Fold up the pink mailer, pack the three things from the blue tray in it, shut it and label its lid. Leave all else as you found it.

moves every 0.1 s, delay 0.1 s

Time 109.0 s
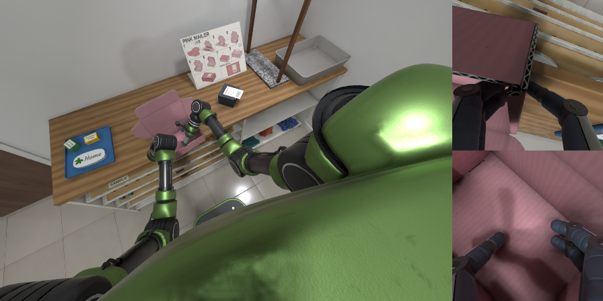C565 R441693367445583510506492599059t500462646i512538647m488538647e522645308 L414690338478588541425511435003t500504643i512484643m488483645e448652242

R495501507502504500500m500499500 L496498517500502500500
R493502511502505500500 L491498521500503500500
R493502513501506500500 L489498522501503500500
R492502513501506500500 L488498523501503500500
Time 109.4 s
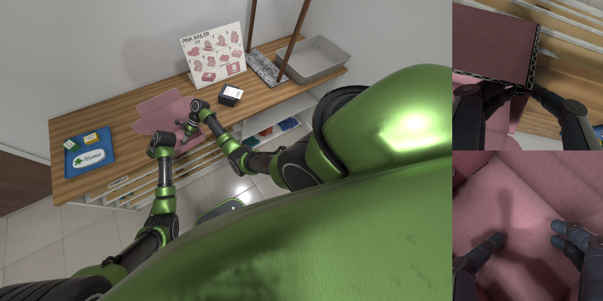C565 R439692369446583513509491599061t500460646i512538647m488538647e521644308 L413690343479589541423511437003t500503643i512484643m488482645e447651245

R492502513501506500500t500497500 L487498523501503500500
R492502514501506500500 L487498524500503500500
R492502514501506500500 L487498524500503500500
R493502514501506500500t500498500 L487498524500503500500
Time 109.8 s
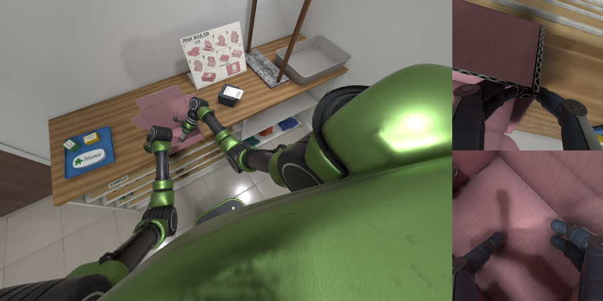C565 R436692374446583516516491598061t500460646i512538647m488538647e519642311 L408690350481589542421511440003t500503643i512484643m488481645e445649251

R493502513501506499500 L488498521
R495506508 L491498515501501500500
R497509504 L495498508
R500510500t500498500
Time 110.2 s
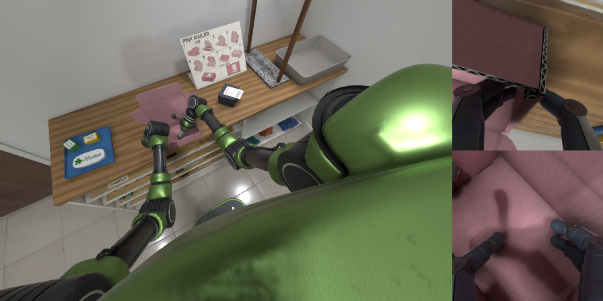C565 R434693378447583519521492597060t500461645i512538647m488538647e517640314 L405690356482588543419511442003t500503643i512484643m488480645e443646257

Lm500525490
hold
L500498501500499500500
Rt500499501
hold
Lt500486492i500504499m500513496
L502498502t500499500i500501500m500501500
L504499503t500501500i500499500m500499500
